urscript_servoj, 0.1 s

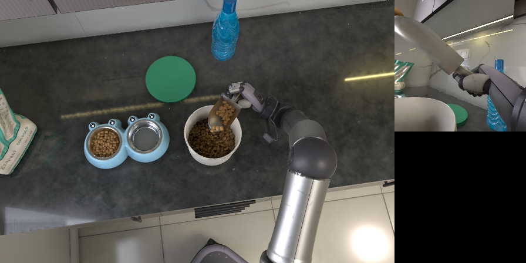R joints 144 52 -48 91 -76 88 67, 434 -482 1024, 75 54 -39, 63 -39 67, 0, tips 37 60 85, 20 27 66, 4 32 53, -9 35 55. Torso joints 775. Camera 267 -147 1936, 17 -23 -96, -80 -60 0
servoj([2.5218, 0.9110, -0.8363, 1.5836, -1.3295, 1.5420, 1.1741])
rq_move(255)
set_thumb([0.037, 0.060, 0.085])
set_index([0.020, 0.027, 0.066])
set_middle([0.004, 0.032, 0.053])
set_ring([-0.009, 0.035, 0.055])
set_torso([0.775])

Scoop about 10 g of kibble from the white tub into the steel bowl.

servoj([2.5226, 0.9096, -0.8377, 1.5846, -1.3296, 1.5416, 1.1753])
rq_move(254)
set_thumb([0.036, 0.061, 0.084])
set_index([0.020, 0.026, 0.063])
set_middle([0.004, 0.035, 0.051])
set_ring([-0.009, 0.036, 0.055])
